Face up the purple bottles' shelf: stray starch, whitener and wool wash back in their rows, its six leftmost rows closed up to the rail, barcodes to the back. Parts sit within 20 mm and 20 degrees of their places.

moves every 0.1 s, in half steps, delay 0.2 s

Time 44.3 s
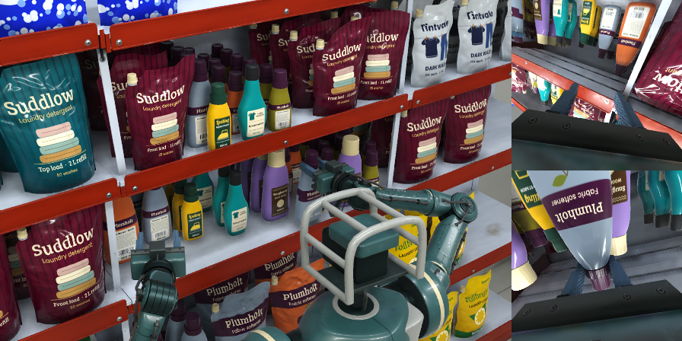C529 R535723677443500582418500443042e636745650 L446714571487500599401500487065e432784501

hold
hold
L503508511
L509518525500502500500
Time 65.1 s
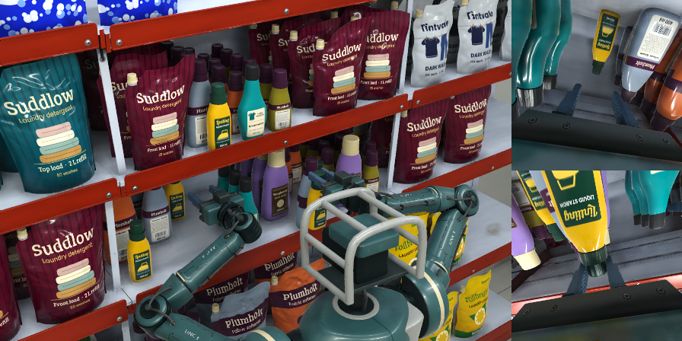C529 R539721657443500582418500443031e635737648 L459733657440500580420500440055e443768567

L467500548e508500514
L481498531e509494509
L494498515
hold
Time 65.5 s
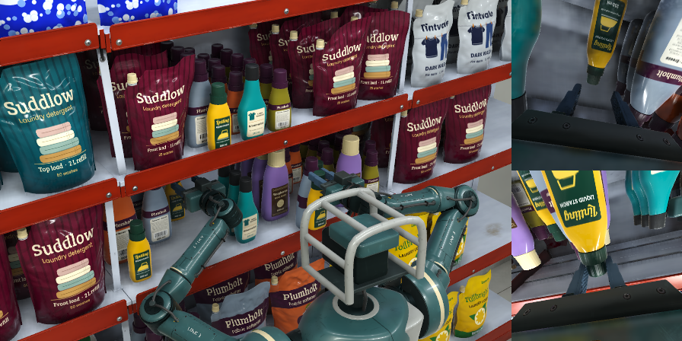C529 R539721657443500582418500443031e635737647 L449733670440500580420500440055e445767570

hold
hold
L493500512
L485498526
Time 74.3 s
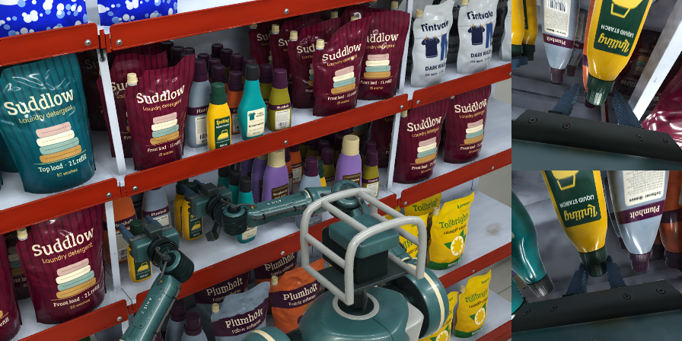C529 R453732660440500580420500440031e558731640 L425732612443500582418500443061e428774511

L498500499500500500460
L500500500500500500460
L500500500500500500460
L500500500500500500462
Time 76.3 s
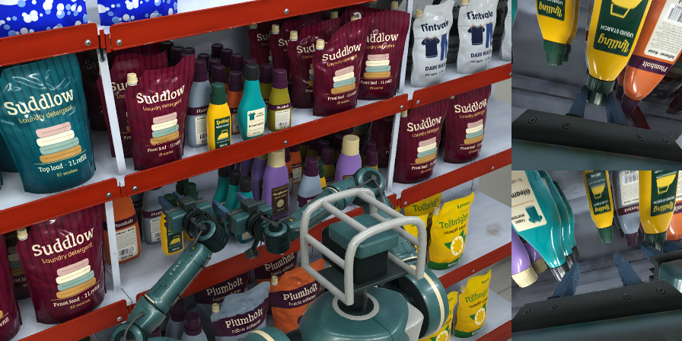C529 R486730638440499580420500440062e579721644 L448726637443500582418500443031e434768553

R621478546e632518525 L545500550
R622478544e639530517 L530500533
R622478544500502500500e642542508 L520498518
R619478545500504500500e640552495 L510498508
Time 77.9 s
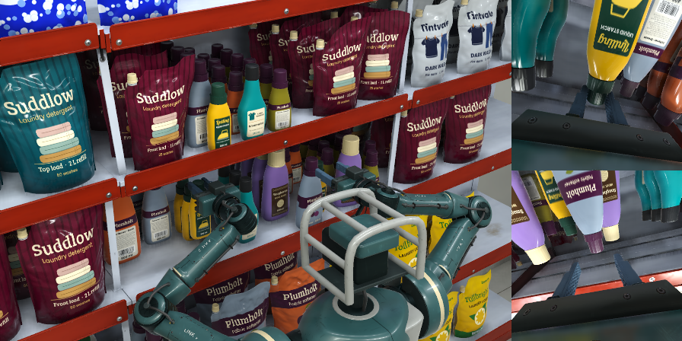C529 R547719661443500582418500443062e644743644 L461726651443500582418500443031e442765566

L499528502
L500522500
L500514500e495500493
L500508500499500502500e497500496
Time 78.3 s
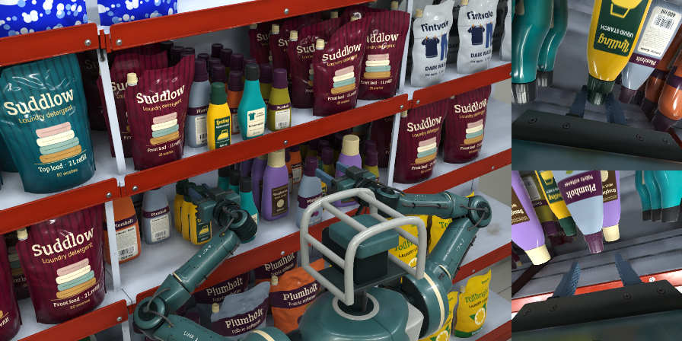C529 R547719661443500582418500443062e644743644 L461732652443500582418500443031e441769565

L499504502499500502531
L499504502
hold
hold
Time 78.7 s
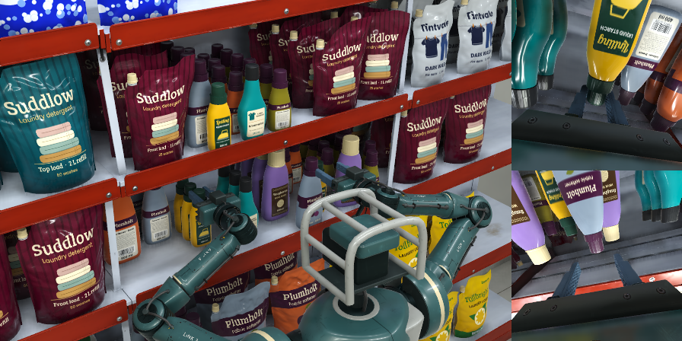C529 R547719661443500582418500443062e644743645 L461733652443500582418500443041e441769565

hold
hold
hold
hold
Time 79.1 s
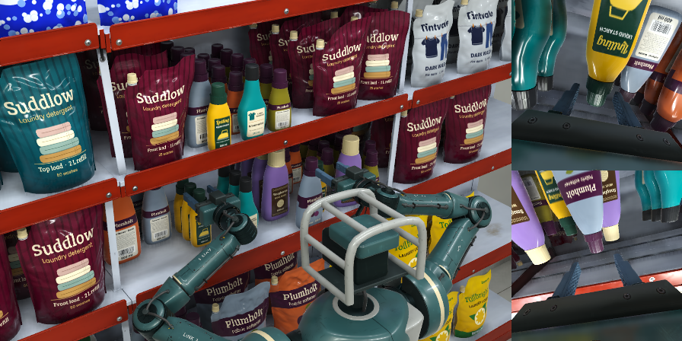C529 R547719661443500582418500443062e644743645 L461733652443500582418500443062e441769565

R494500494500494500500 L508500486
R485500485500486500500 L514498471
R473502471500472500500 L513490452
R459502459500458500508 L502482442500500500504e484486475
R446502445500446500500 L476472441e474486460
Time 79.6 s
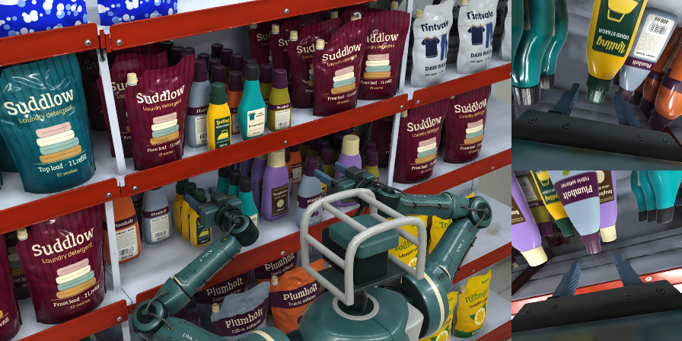C529 R545719658437500578422500437062e645745644 L463732648443500582418500443062e440769564

R437504436502438501500 L448462449e471488450
R435504432502434501500e509514496 L430462470e473492449
R435504432501432498500e496512507 L424466492e480494457
R436502430500432500500 L429476518
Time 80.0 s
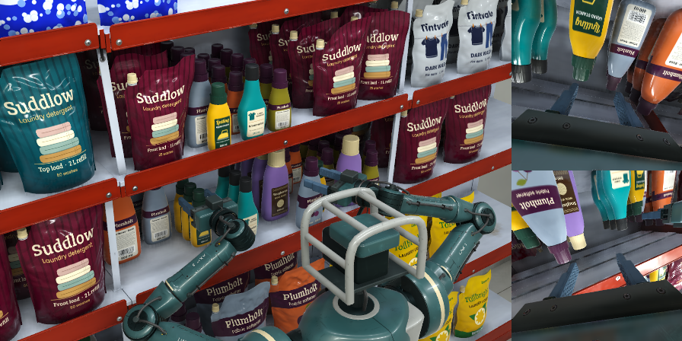C529 R533720646412500547453500412070e647748644 L456726636443500582418500443066e435767554

R436504430500434500500 L439484535501500498500
R441502433500436500500 L458492534
R444502437500438500500e433516547 L476498523
R446502440502442501500 L489500512
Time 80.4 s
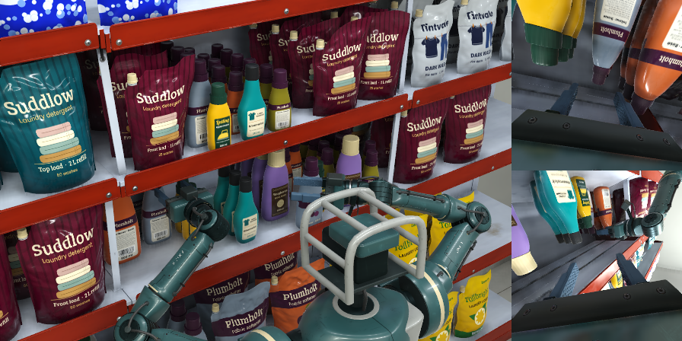C529 R519721632400501500500500400070e641749649 L442721641443500582418500443066e433767551

R447504443500444500500
R457502449499452502500
R468502459499460502500
R479500472501472503500 L502500501
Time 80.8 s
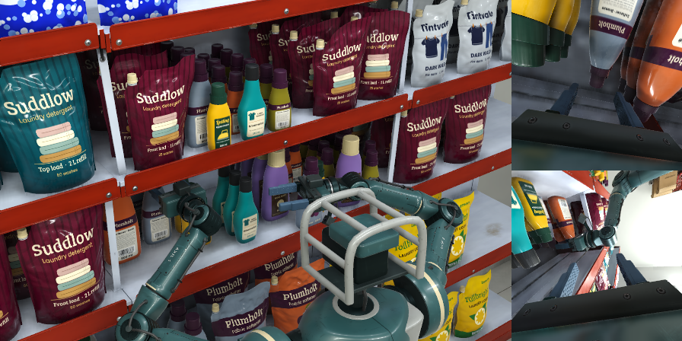C529 R508721619409501459541499409070e621757660 L440721643443500582418500443066e434767551

R486500483502484501500
R494500490500492500500
hold
hold
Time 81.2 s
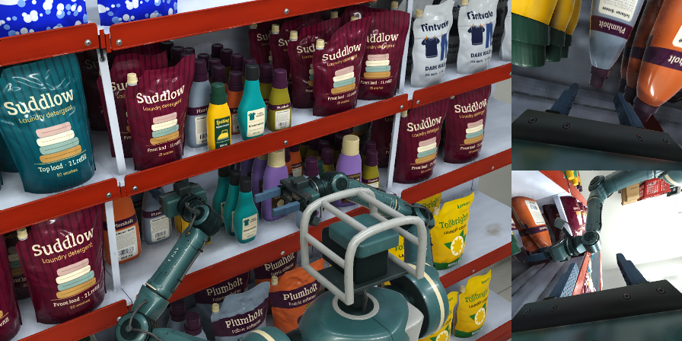C529 R504721614417500443557500417070e611761662 L440721643443500582418500443066e434767552

hold
L491498511
L480498523
L470500538
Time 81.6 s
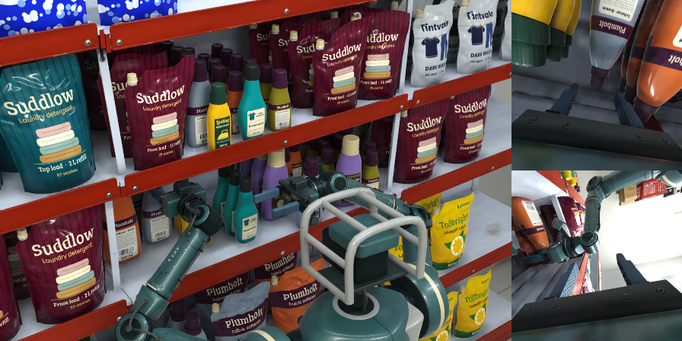C529 R504721613418500443557500418070e610762662 L440721643443500582418500443066e434767552

Re500500500 L465500547e507494516
L466500545
L473498536
L482500524
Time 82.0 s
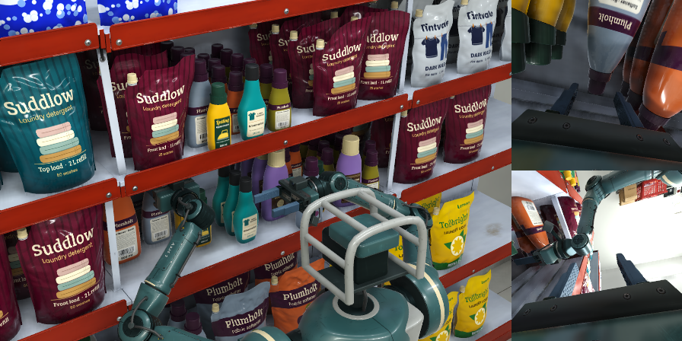C529 R504721614418500443557500418070e611762662 L433721652443500582418500443066e435767555

L490500515
L496500507
hold
hold
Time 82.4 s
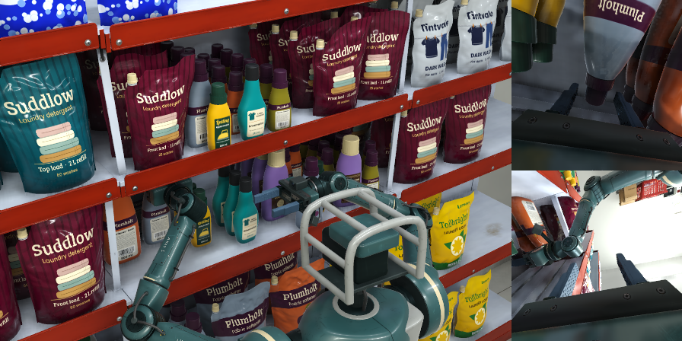C529 R504721613418500443557500418070e611762662 L430721657443500582418500443066e436766557

L500500500500500500460
L500500500500500500460
L500500500500500500460
L500500500500500500460
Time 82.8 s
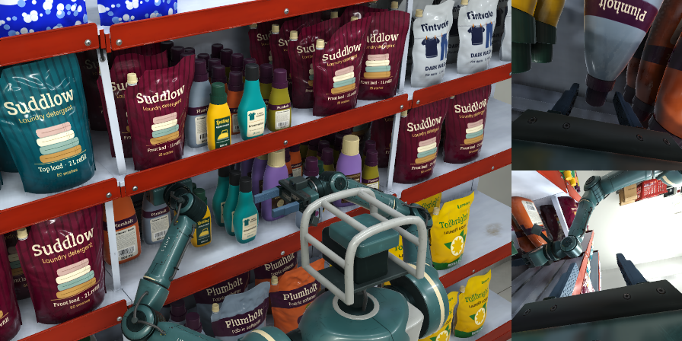C529 R504721613418500443557500418070e611762662 L430721657443500582418500443054e436766557

L500500500500500500460
L500500500500500500464
L498500499
hold
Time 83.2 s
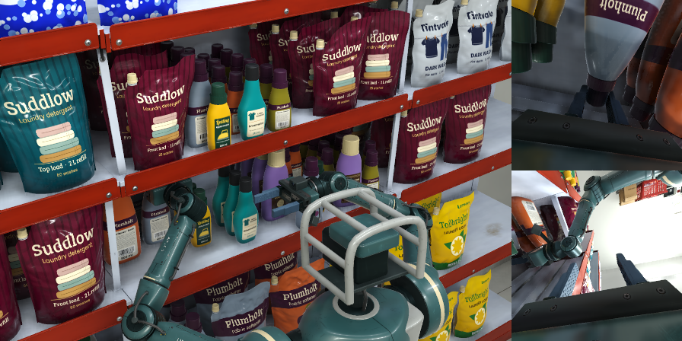C529 R504721614418500443557500418070e611762662 L430721657443500582418500443033e436766557

hold
hold
L502486496
L506472490
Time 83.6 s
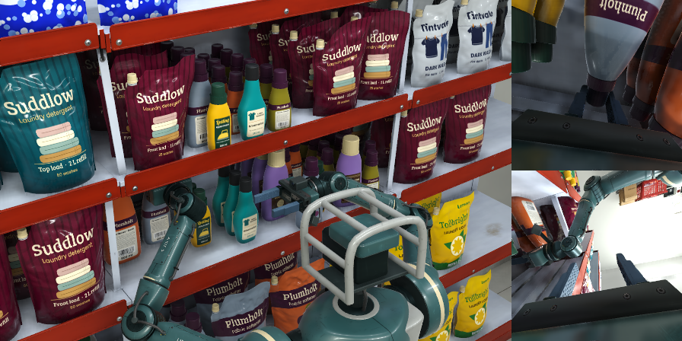C529 R504721614418500443557500418070e611762662 L430721657443500582418500443032e436767557

L521462470
L535462453
L547474439502502501500e488486475
L555488434502508501500
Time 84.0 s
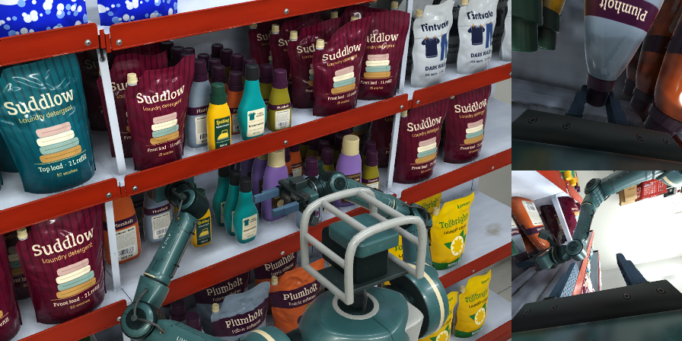C529 R504721614418500443557500418070e610762662 L434715651443501582418500443032e436763556

L566498434500522500500
L579498436500538500500
L588498441502554501500
R500500500 L590498449502564501500
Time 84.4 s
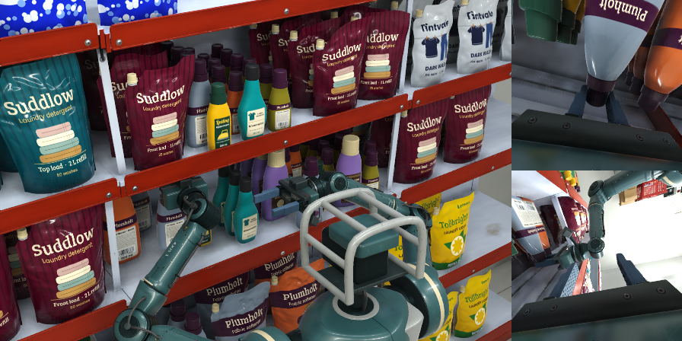C529 R504721614418500443557500418070e610762662 L447714637457501590410500457032e432764548

L590498454500568500500e483524440
L588498457502568501500
L588496457502568501500
L585496458502570501500
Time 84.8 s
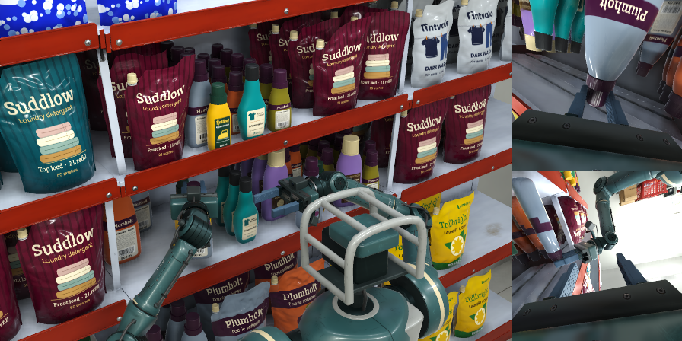C529 R504721614418500443557500418070e610761662 L466714627503501600400500503032e429769536

L583496457503570499500
L582496456501568498500
L578496458501564498500
L571496462503560499500
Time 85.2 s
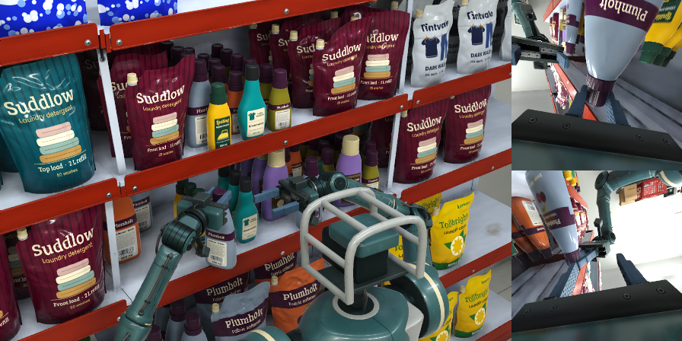C529 R504721614418500443557500418070e611762662 L484715618550501587413500550032e429775536

L559496468503550499500
L547496473501540498500
L531496481501526498500
L517498489501516498500
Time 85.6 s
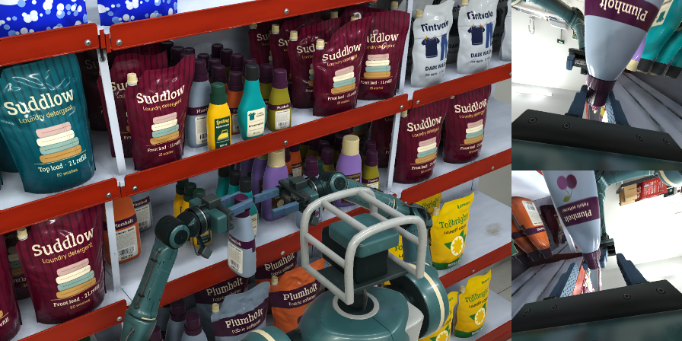C529 R504721614418500443557500418070e611761662 L497714611578500563437499578032e433779546

L507498495
hold
hold
R491500491500502500500
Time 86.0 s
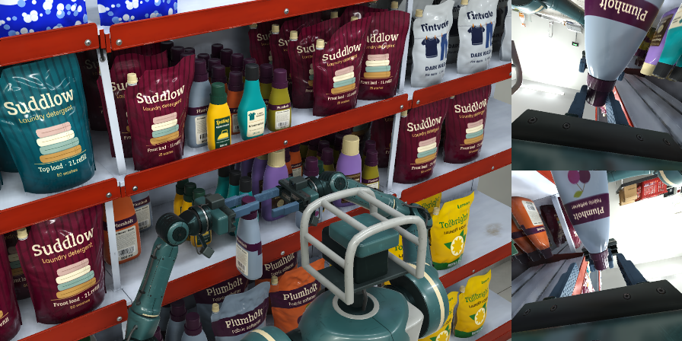C529 R504721614418500443557500418070e611761662 L499714609582500557443500582032e434780549

R480500482500504500500
R467500473500504500500
R460500469500504500500e474460497
R461500472e472462496
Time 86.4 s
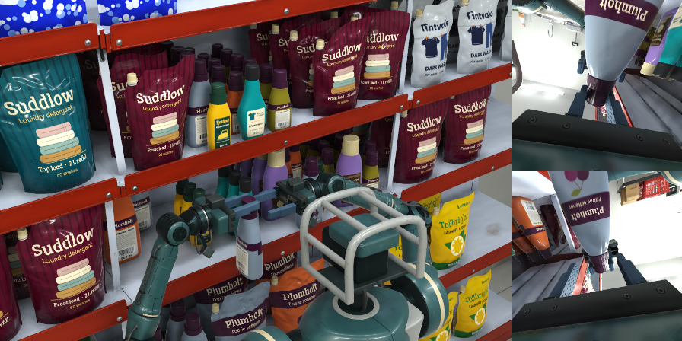C529 R500721610417500445555500417070e608758662 L499714609582500557443500582032e434780549

R467500477500502500500e472472496
R478500486
R487500491
hold
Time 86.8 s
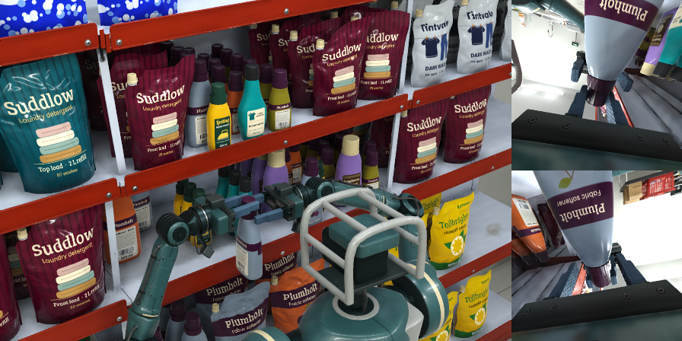C529 R493721605416500446554500416070e603752662 L499714609582500557443500582032e434780549

hold
hold
R500500500500500500460
R500500500500500500460
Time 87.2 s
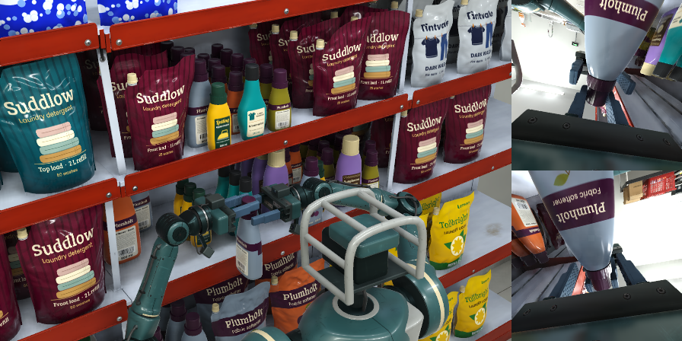C529 R492721605416500446554500416070e602752662 L499714609582500557443500582032e434780549

R500500500500500500460
R500500500500500500460
R500500500500500500460
R499500502500502500490
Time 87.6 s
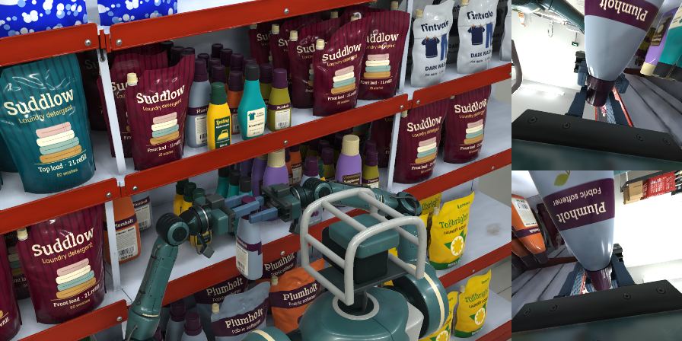C529 R492721605416500446554500416043e602752662 L499714609582500557443500582032e434780549

R499500502500502500490
R499500502500500500490
hold
hold
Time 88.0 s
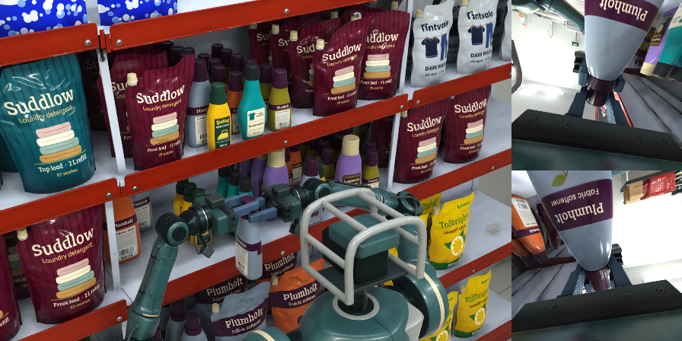C529 R492721605416500446554500416042e602752662 L499714609582500557443499582032e434780549

hold
hold
Re493506501
Re485526506
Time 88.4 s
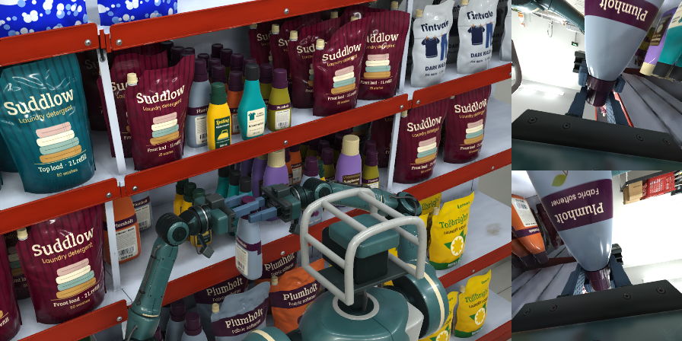C529 R492721605416500446554500416042e602752662 L499714609582500557443499582032e434780549

Re473544508
R499500502e462554506
Re457558504
Re452562501
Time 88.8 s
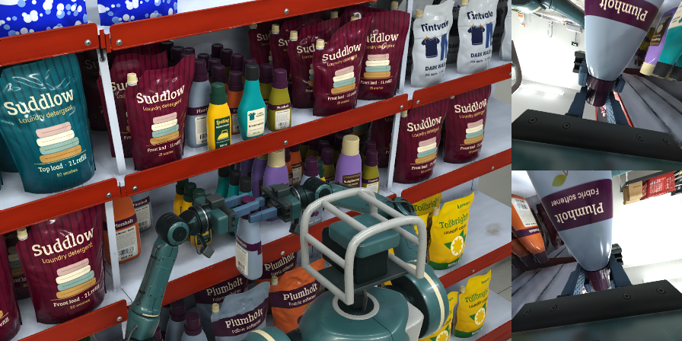C529 R492721604416500446554500416042e597759663 L499714609582500557443500582032e434780549

Re447564496 Le500500500
R499500502500500500500e440566489
R498500503e453552490
hold
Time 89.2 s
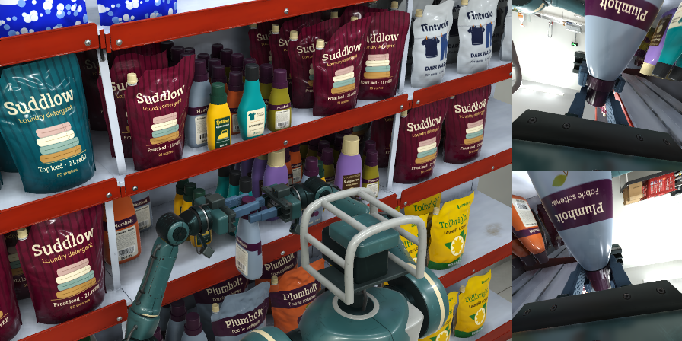C529 R492721604416500446554500416042e586772662 L499714609582500557443500582032e433780548

hold
hold
hold
R499500502 L501498498501502498533
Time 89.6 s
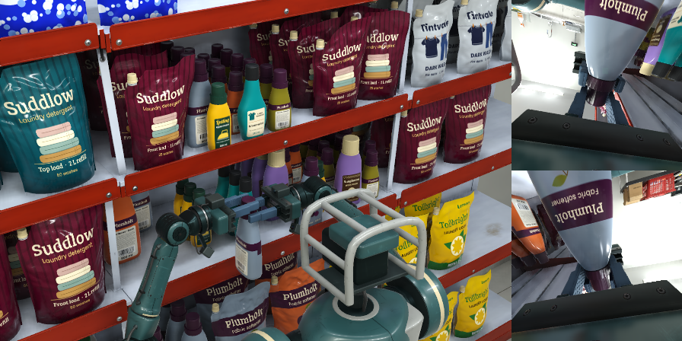C529 R492721604416501446554500416042e583775662 L499714609582500558442499582032e433780549

L504500497
L503500499
hold
hold
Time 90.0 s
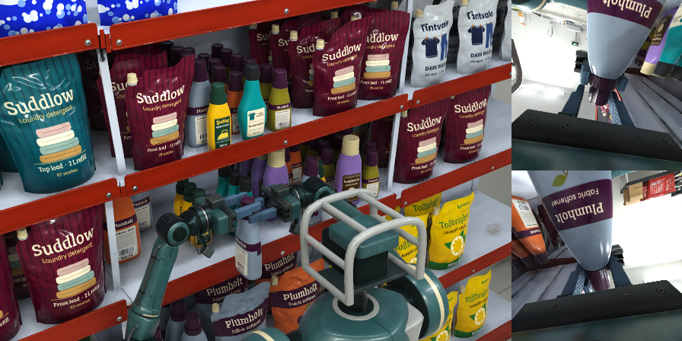C529 R492722605416501446554500416042e583775662 L499714609582499557443499582053e434780549

hold
hold
hold
R515496510 L487500491
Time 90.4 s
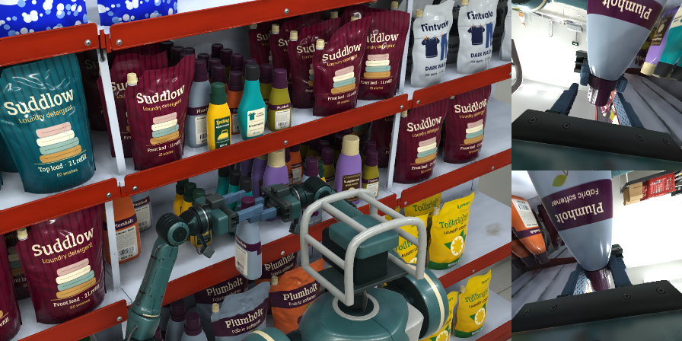C529 R492721605416500446554500416042e583775662 L499714609582499557443500582065e434781549

R531496522499502502500 L469500481498498499500
R545496543499510502500 L447502475498492499500
R554496560502520501500 L433502477500482500500
R551496574502538501500 L427504492500468500500
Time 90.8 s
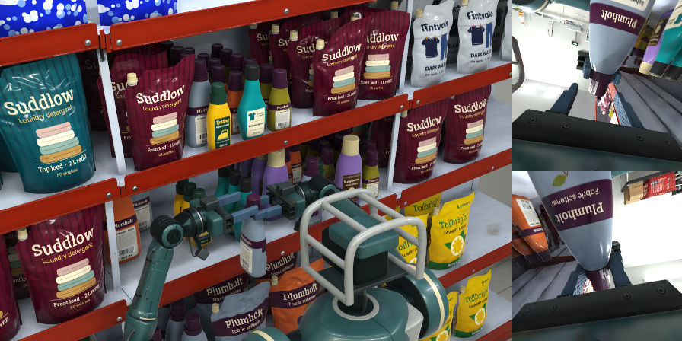C529 R498721610414500448552500414042e589777662 L493714606581499559441500581065e432782544

R541496580500552500500 L429506513500456500500
R524496577500562500500 L433508534499444502500
R509500574500568500500 L436510549497436501500
R505496569499570502500 L438510555500432500500
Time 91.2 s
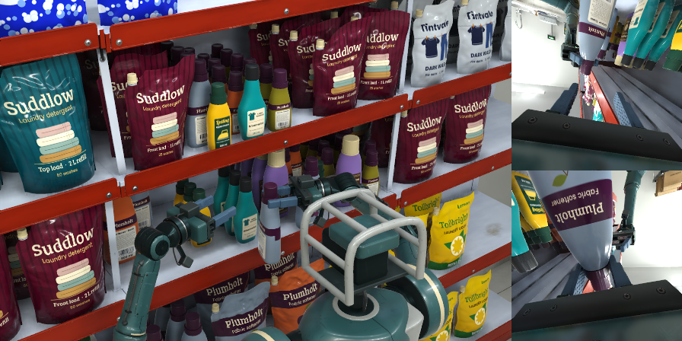C529 R506721626402501481519501402042e608772663 L477716608559500581419500559065e429781531

R505496569499570502500 L439510556500430500500
R505496569499570502500 L439510556500430500500
R506496567499570502500 L439510553500430500500
R507496566500570500500 L437508552500430500500
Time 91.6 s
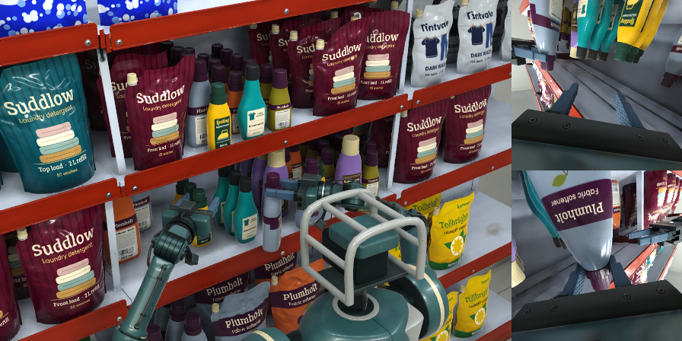C529 R507721641405500532468501405042e607764663 L464718620513501599401500513065e428774526

R507498561500568500500 L435506555500430500500
R506500551500558500500 L427508565500430500500
R505500541500546500500 L420508575502434501500
R503500527500532500500 L416506582502448501500
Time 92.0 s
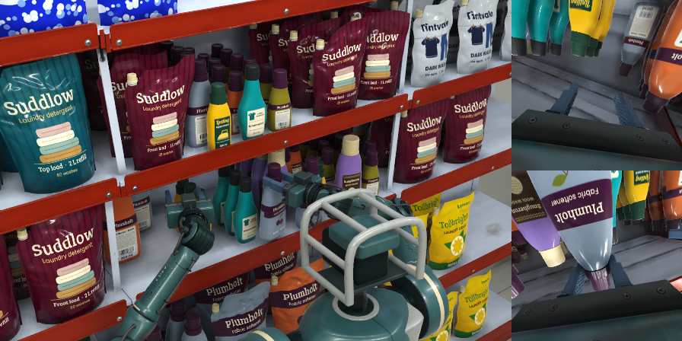C529 R509721654430499572428500430042e594755662 L450720632463500593407500463065e430769541

R503498515500520500500 L418504583500462500500
R501498507 L429504575500476500500
L445502563500486500500e517492535
R500498500500500500500e502498501 L461502545e512490520
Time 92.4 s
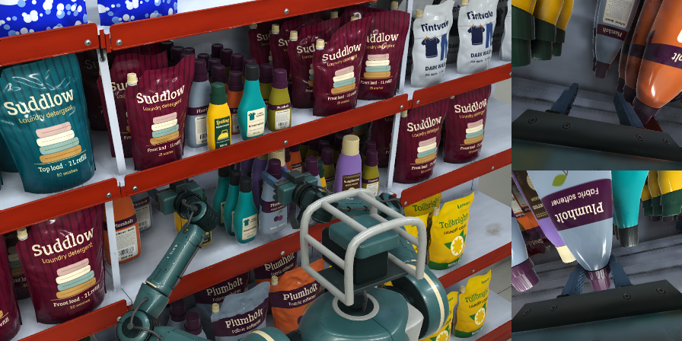C529 R509721658443499582418500443042e589752661 L433721649437500578422500437065e436767556

R501498498e503496499 L477500529
L491502513
L500498504
hold
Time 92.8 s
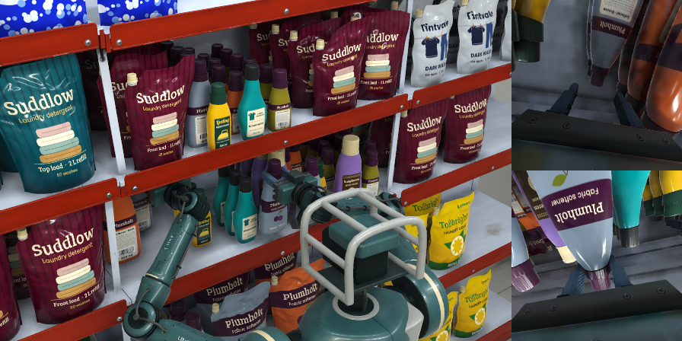C529 R509721658443500582418500443042e590752661 L427721656435500576424500435065e437766559

hold
hold
hold
hold
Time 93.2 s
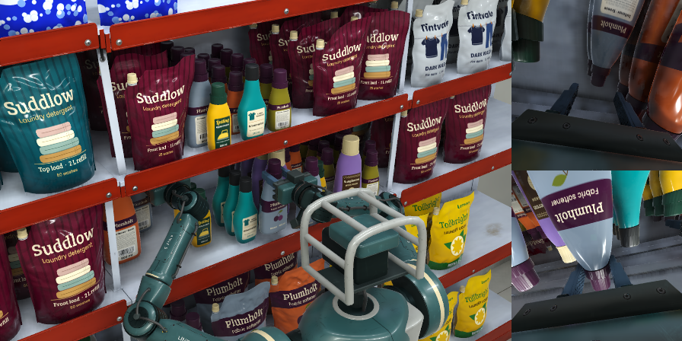C529 R509721658443500582418500443042e590752661 L427721656436500576424500436065e437766559

L502498501
hold
hold
hold
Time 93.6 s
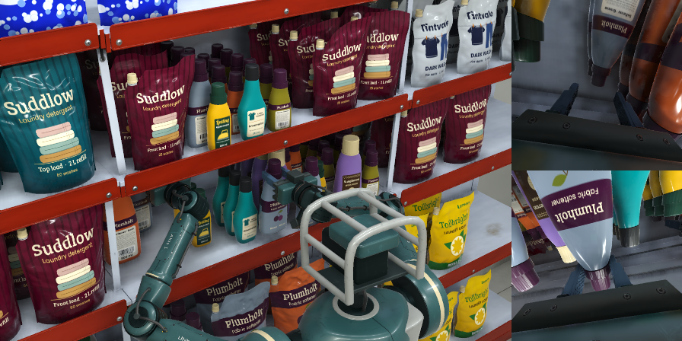C529 R509721658443500582418500443042e590752661 L427721656436500576424500436065e437765559

R498504499 L488500509
R498512499 L477500521500498500500
R498520499 L464502537
R500524500 L457500545
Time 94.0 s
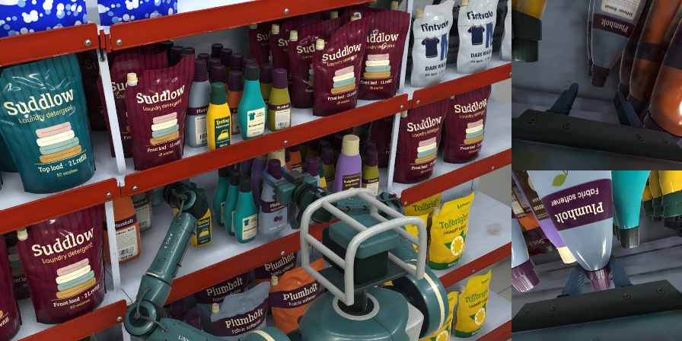C529 R509722658443500582418500443042e589753661 L425721659435500576424500435065e438765560

R500522500 L459500541
R500518500 L467500534
R500512500 L478500524
R500508500 L488500514
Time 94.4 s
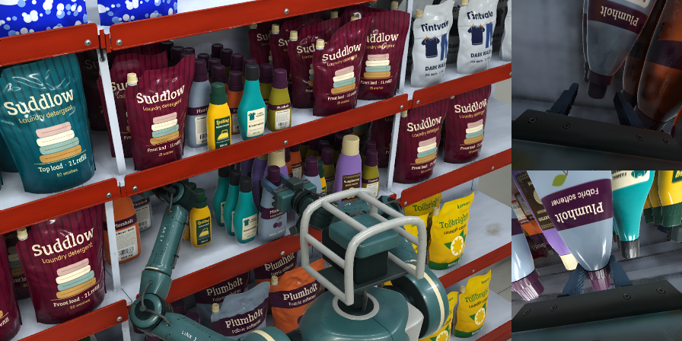C529 R509727658443500582418500443042e590756662 L417721668435500576424500435065e441764565

L495498504
hold
L500500500
R500502500498500499518 L500500500500498500460
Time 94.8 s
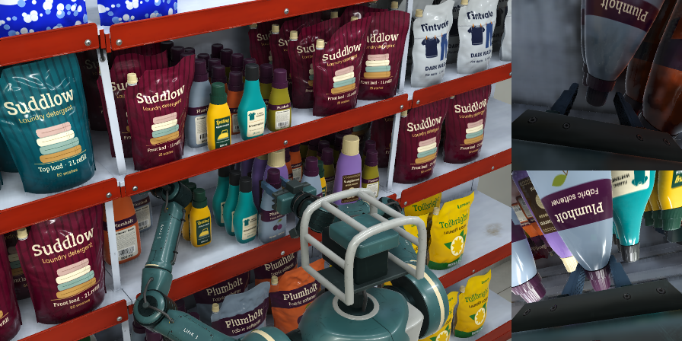C529 R509728658443500582418500443042e590756662 L415721669435500576424500435065e442763566

L500500500500498500460
L500500500500500500460
L500500500500500500460
L498500499500500500460
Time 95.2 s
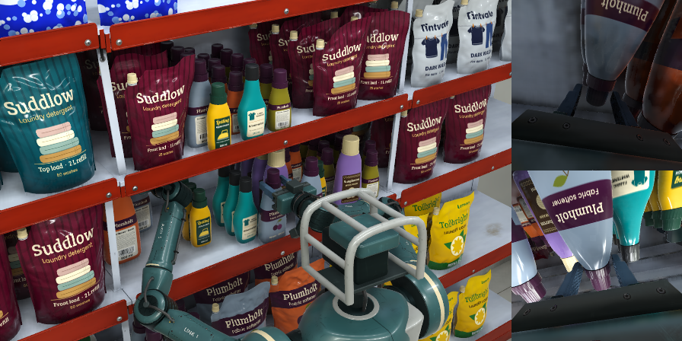C529 R509728658443500582418500443060e590756662 L415721670434500576424500434044e442763566

L500500500500500500465
hold
hold
hold
